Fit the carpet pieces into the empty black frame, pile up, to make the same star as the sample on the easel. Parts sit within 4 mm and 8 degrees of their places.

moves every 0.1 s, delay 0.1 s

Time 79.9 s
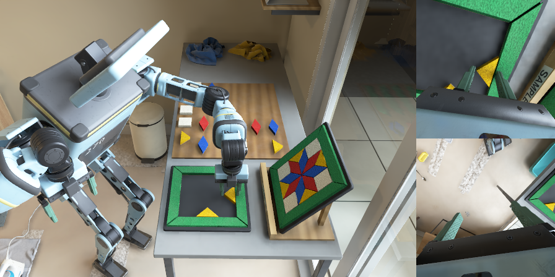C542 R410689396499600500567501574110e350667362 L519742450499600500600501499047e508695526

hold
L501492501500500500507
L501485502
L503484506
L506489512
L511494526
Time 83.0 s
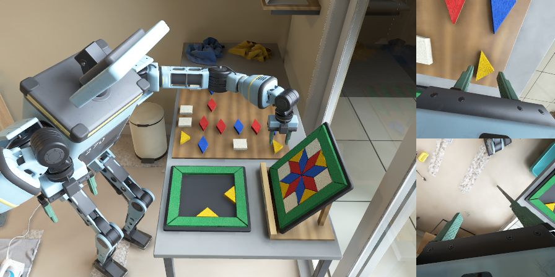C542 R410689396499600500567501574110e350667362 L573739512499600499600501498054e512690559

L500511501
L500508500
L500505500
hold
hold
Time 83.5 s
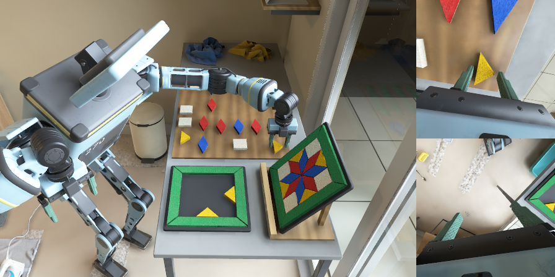C542 R410689396499600500567501574110e350667362 L573743512499600499600501498054e512692558

hold
L500500500500500500494
hold
L500500500500500500494
L500500500500500500494
L500500500500500500494
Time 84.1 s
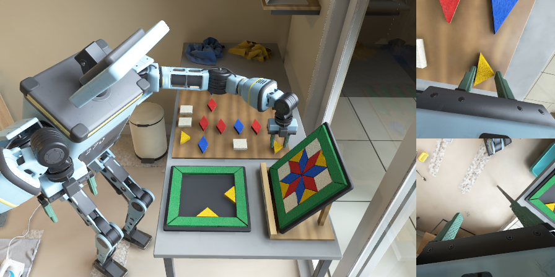C542 R410689396499600500567501574110e350667362 L573743512499600499600501498044e512692559

L500500500500500500494
L500500500500500500494
hold
L500500500500500500494
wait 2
L499491500
L497483499
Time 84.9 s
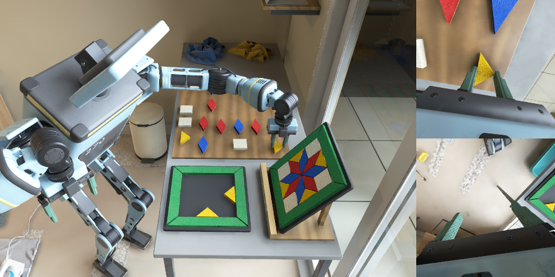C542 R410689396499600500567501574110e350667362 L573743512499600500600501498039e512692559

L493482499500503500500
L486488498500507500500e499494513
L471494496500513500500e497498524
L456498492500520501500e494504529
L448501489500525501500e494505526
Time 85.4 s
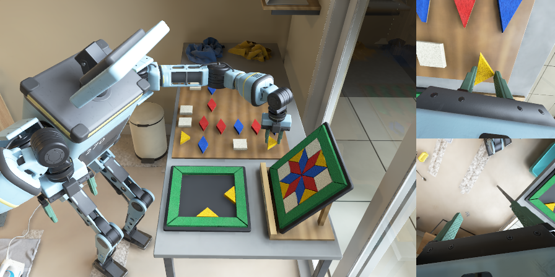C542 R410689396499600500567501574110e350667362 L564736511500600500599500483039e512690565

L447500485500528501500e495503519
L448501482500530501500e497504510
L449501479500531501500e499502503
L451501476500531501500
L452500473500530501500
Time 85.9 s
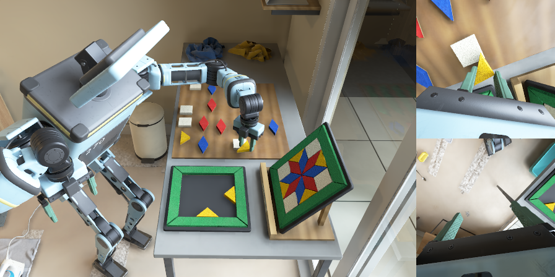C542 R410689396499600500567501574110e350667362 L536736502501600500576500435039e509691574

L454500469500530501500
L456501467500530501500
L458501465500530501500
L461500463500529500500e505500465
L464501461500527500500e504498463
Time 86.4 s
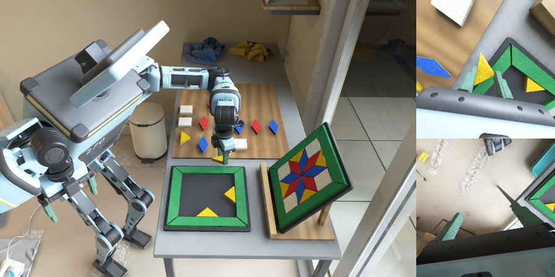C542 R410689396499600500567501574110e350667362 L513736485500600500530500405039e511694563

L468503462499523500500
L477506471499516500500
L487506482500509500500
L495504492500504500500
hold
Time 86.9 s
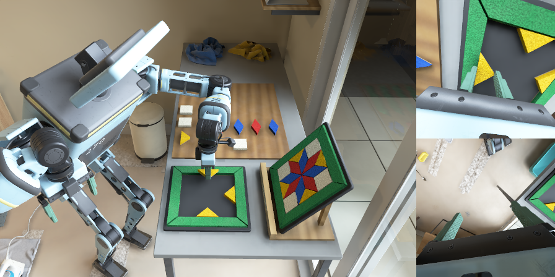C542 R410689396499600500567501574110e350667362 L500738470500600500499500400039e512694546

L500500500
hold
L500500500
L500502500
L501504501
L501505501
L500506500
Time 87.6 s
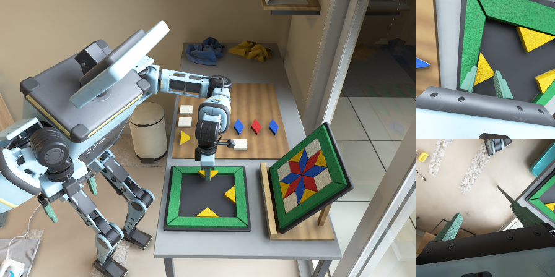C542 R410689396499600500567501574110e350667362 L500739470501600500498500400039e512695545

L500507500500501500500
L500506501
L500504501
hold
L500500500
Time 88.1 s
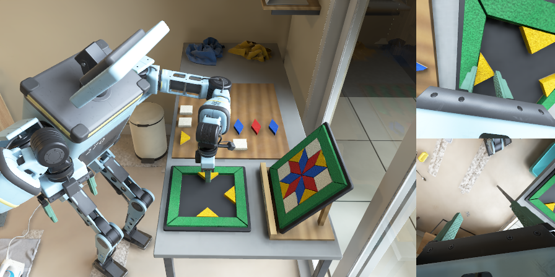C542 R410689396499600500567501574110e350667362 L500742470500600500498500400039e512697546

hold
L500499500500500500510
L500500500500500500508
L500500500
hold
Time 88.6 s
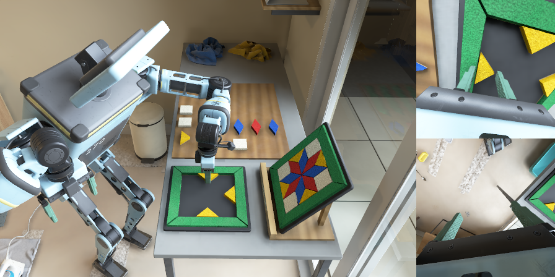C542 R410689396499600500567501574110e350667362 L500742470501600500498500400047e512696546

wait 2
L501492501500500500525
L502485502
L504484505
L507489510
L516494521
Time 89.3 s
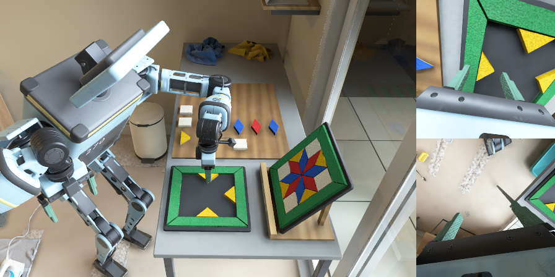C542 R410689396499600500567501574110e350667362 L501737471501600500497500400072e512694547

L523498531
L527500537
L528500538e496495540
L528500539
L528500539
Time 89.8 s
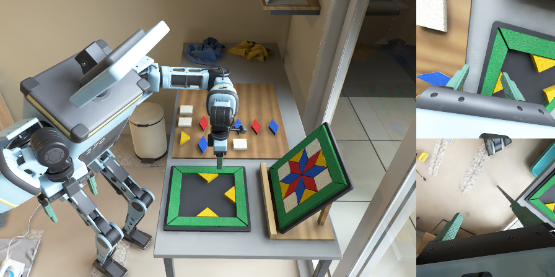C542 R410689396499600500567501574110e350667362 L513736487501600500497500400072e511693564

L529500539
L529501539500499500500
L527502537
L526503535500500500500
L519504526
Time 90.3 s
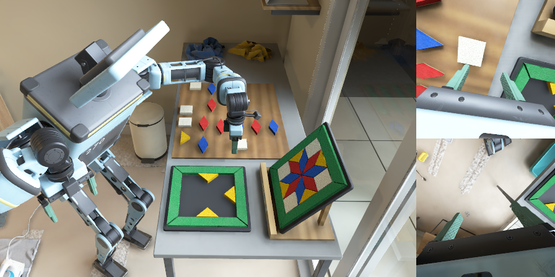C542 R410689396499600500567501574110e350667362 L528736508500600500498500400072e507692582

L512506516
L505504507
L502501502
hold
hold
L500505500e500498500
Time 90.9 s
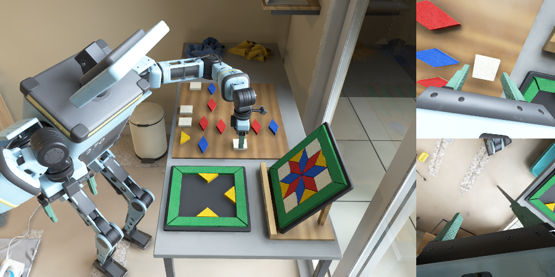C542 R410689396499600500567501574110e350667362 L534738516500600500498500400072e504692587

L500510500
L500511501
L499509501
L500505500
hold
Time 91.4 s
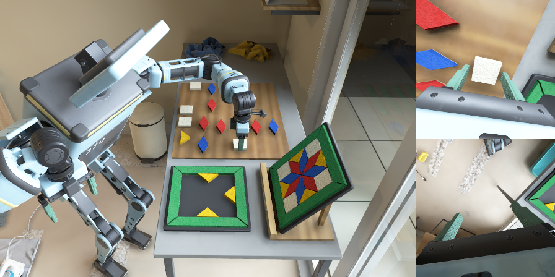C542 R410689396499600500567501574110e350667362 L534742516500600500498500400072e504692587

hold
hold
L500500500500500500494
hold
L500500500500500500494
hold
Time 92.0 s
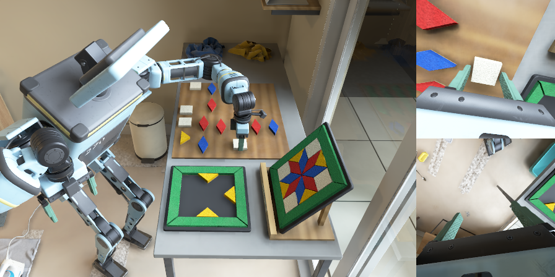C542 R410689396499600500567501574110e350667362 L534743516500600500498500400066e504692587

L500500500500500500494
hold
L500500500500500500494
hold
L500500500500500500494
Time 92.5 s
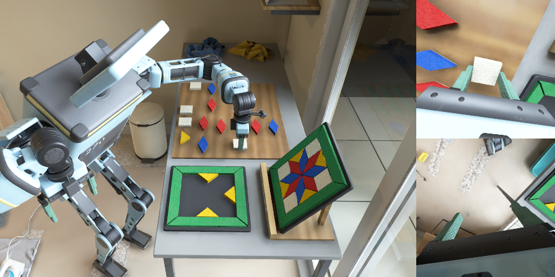C542 R410689396499600500567501574110e350667362 L534743516500600500498500400056e504692587

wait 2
L499491499
L499483497
L497482493
L494487486
L489493473
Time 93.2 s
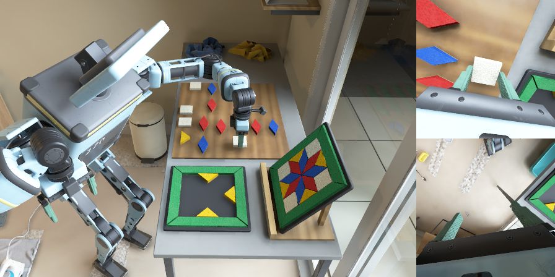C542 R410689396499600500567501574110e350667362 L533737514500600500498500400056e505691586

L484498460
L482500452e513501461
L482500450e512500457
L484500449e510501454
L485500449e507501452
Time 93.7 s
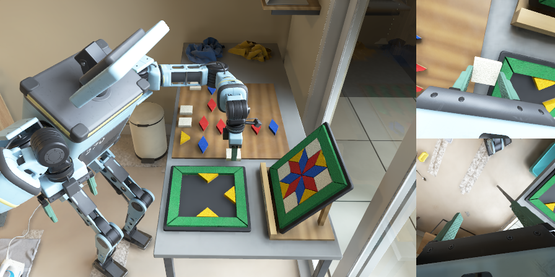C542 R410689396499600500567501574110e350667362 L524736491500600500498500400056e510691569

L487499448e504500451
L489500448e501500450
L491501448e498500449
L492500447500500500500e494498448
L494499447e490497448
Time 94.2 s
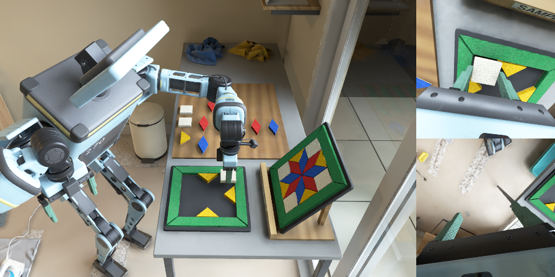C542 R410689396499600500567501574110e350667362 L518736463499600500498500400056e512692542

L496500447e487494448
L498503449
L499504452
L500505464
L501507478499500499500
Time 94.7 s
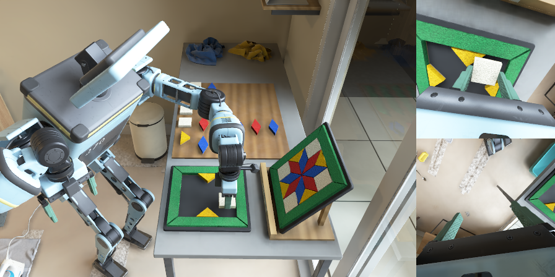C542 R410689396499600500567501574110e350667362 L516737436498600501498501400056e504689513

L501506491
hold
hold
hold
L501502500
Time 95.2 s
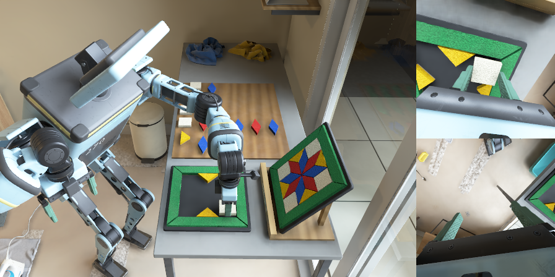C542 R410689396499600500567501574110e350667362 L516739432499600500498500400056e501690508

L502504500
L501505500
L501506500
L501507500
L501506499
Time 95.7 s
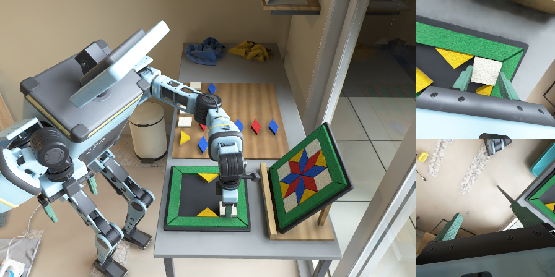C542 R410689396499600500567501574110e350667362 L517741432499600500498500400056e501691507

hold
L500501499
hold
hold
L500500500500500500510
L500500500500500500508
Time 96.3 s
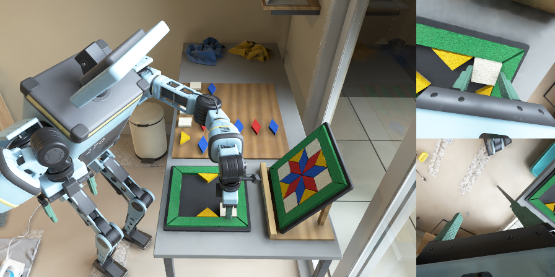C542 R410689396499600500567501574110e350667362 L517743432499600500498500400056e500692507

hold
hold
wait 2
L500492501500500500494
L501485503
L502484507500498500496
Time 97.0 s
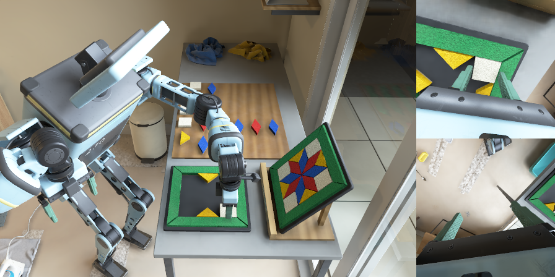C542 R410689396499600500567501574110e350667362 L517740432499600500498500400058e500691507

L502489514500494500500
L504495527500490500500
L508499541500485500500e519503542
L511501548500481501500e518505549
L512500550500479501500e515505550
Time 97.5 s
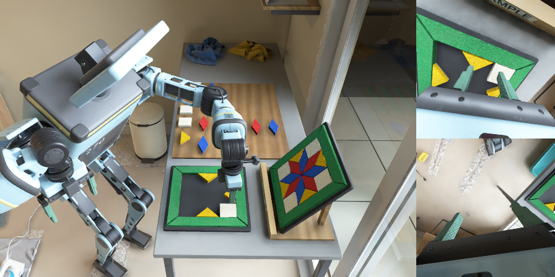C542 R410689396499600500567501574110e350667362 L520736446500600499516499401054e507690519

L513501550500478501500e512504548
L514500549500478501500
L516500548500478500500
L517500548501478500500
L519500548501477501500
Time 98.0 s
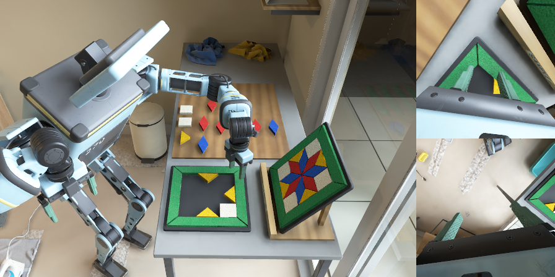C542 R410689396499600500567501574110e350667362 L528736472500600499555499416054e512693546

L520500547500478501500
L522500546500478500500e496497539
L523501546501478500500e495496535
L524500546501480500500e494496532
L525500545500483500500
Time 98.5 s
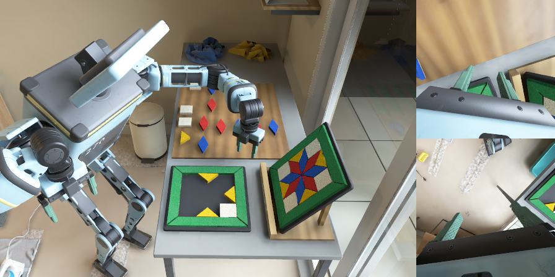C542 R410689396499600500567501574110e350667362 L539736498500600499584500446054e511692567

L527500544500488500500
L528500543500493500500
L529499542500497500500
L530500542
L531500541
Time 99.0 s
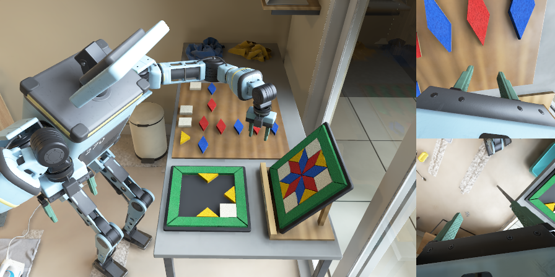C542 R410689396499600500567501574110e350667362 L554736521499600499592500460054e507691581

L532500540e498495506
L533501538e500494501
L531502535501500499500
L523504526
L515505516
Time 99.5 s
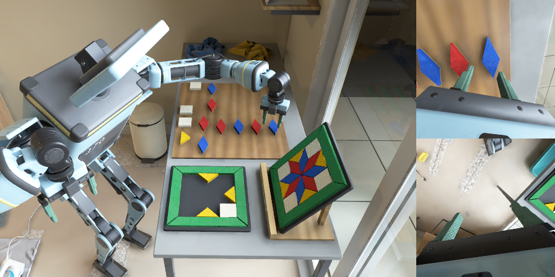C542 R410689396499600500567501574110e350667362 L571737541499600499591500460054e506690583

L507503506
L502501501
hold
hold
L500506500
L500511501
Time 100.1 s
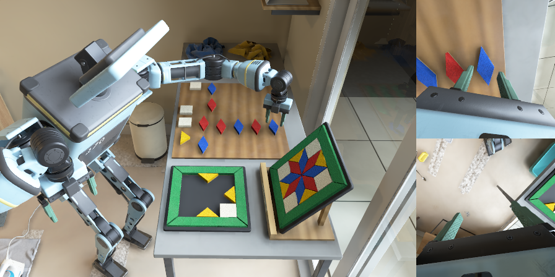C542 R410689396499600500567501574110e350667362 L574738544500600499591500460054e507690581

L499512501
L500508500
L500504499
hold
hold
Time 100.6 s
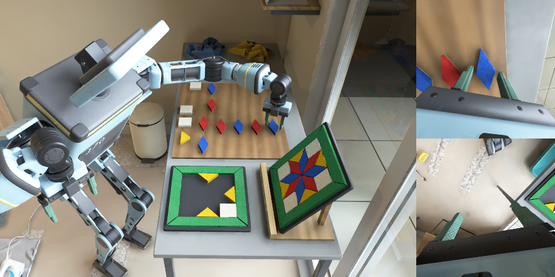C542 R410689396499600500567501574110e350667362 L574743544500600499591500460054e506692582

hold
L500500501500500500494
hold
L500500500500500500494
hold
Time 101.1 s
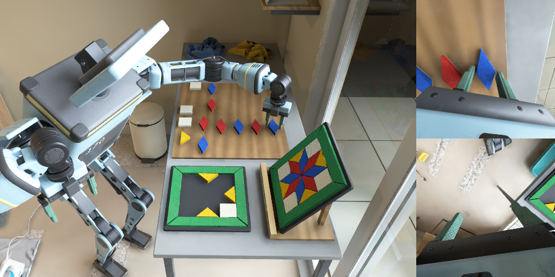C542 R410689396499600500567501574110e350667362 L574743544500600499591500460042e506692582

L500500499500500500494
hold
L500500500500500500494
hold
L500500500500500500494
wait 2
L499492499
L498483498500499500500
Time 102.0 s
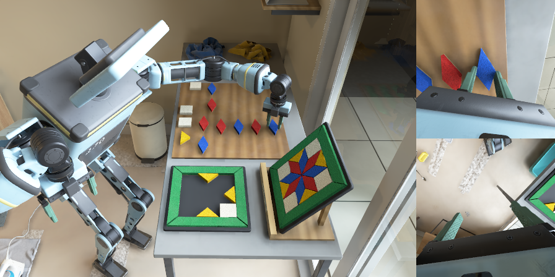C542 R410689396499600500567501574110e350667362 L574743544500600499591500460039e506692582

L496482495500497500500
L491487490500494500500
L482493478500490500500
L473498467500487501500e499500502
L468501461500486501500e500500500
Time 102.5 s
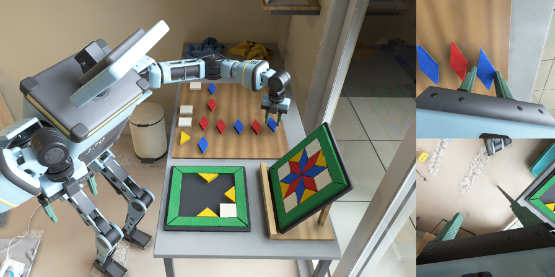C542 R410689396499600500567501574110e350667362 L569736539500600500595500468039e506690583

L468500459499486500500
L468500458499486501500
L469500458500485501500
L470501457500485501500
L470500457500486500500
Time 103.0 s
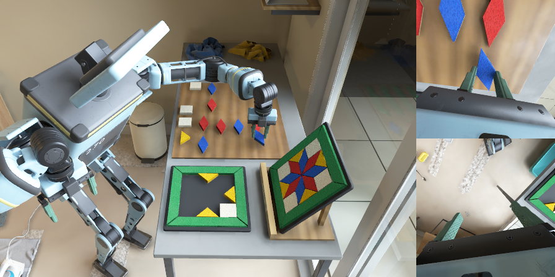C542 R410689396499600500567501574110e350667362 L552736517500600500600500494039e507691579

L471500456500486500500e507501476
L472500456500486500500
L472500456500486501500
L473500455500485501500
L474500455500485500500
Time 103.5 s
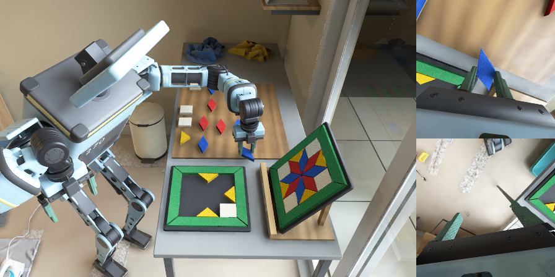C542 R410689396499600500567501574110e350667362 L536736494499600500598501520039e511693566

L475500455500486500500
L476500454500486500500e501500460
L477500454500486500500e499498458
L477499453500486500500e496499457
L478500453500486500500e493500456
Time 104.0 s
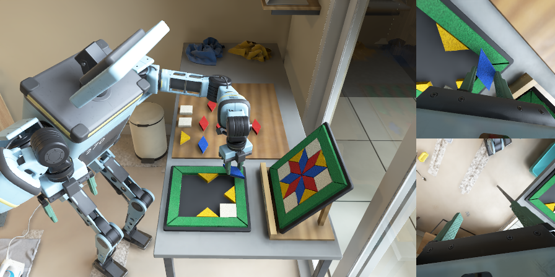C542 R410689396499600500567501574110e350667362 L523736469499600500589501546039e512694544

L479502454499486499500e491501457
L481504457499486499500e489502460
L486506468500488500500e490503470
L492506481500492500500e494501482
L497504492499496500500
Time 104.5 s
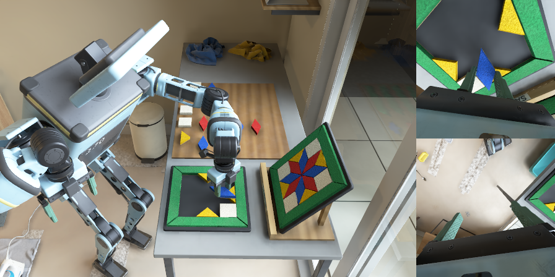C542 R410689396499600500567501574110e350667362 L512737446499600500575501567039e507695522

hold
L500500500
hold
L500501500
L500502500
L501504501
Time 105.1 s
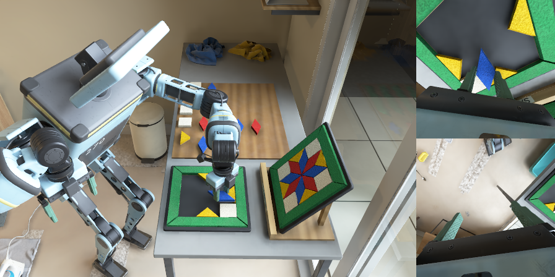C542 R410689396499600500567501574110e350667362 L511738444499600500572501569039e507695521

L501506501
L501507500
L501507500
L501506500
L501504501
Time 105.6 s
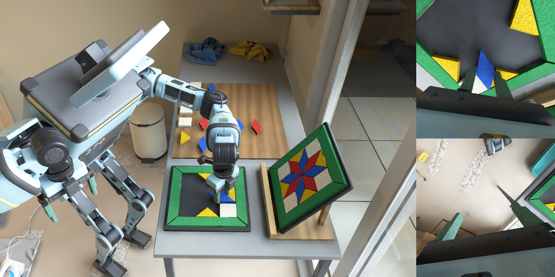C542 R410689396499600500567501574110e350667362 L512741444499600500572501569039e506697521

hold
hold
hold
L500500500500500500510
L500500500500500500508
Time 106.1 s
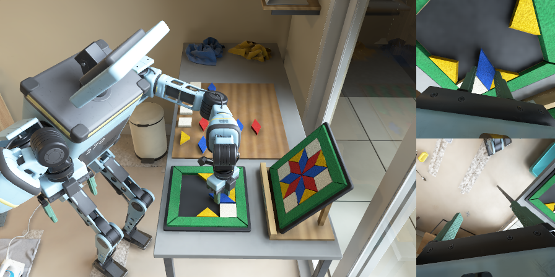C542 R410689396499600500567501574110e350667362 L512742444499600500572501569040e506697521

hold
hold
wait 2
L500492501500500500507
L501484502
L503484506500503500500
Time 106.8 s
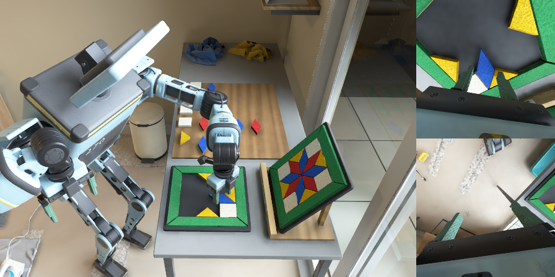C542 R410689396499600500567501574110e350667362 L512740445499600499572501569054e507697521

L506489513501507500500
L512494527500511500500
L516498539500514500500
L519501547500515500500
L519500548500516500500e508497545
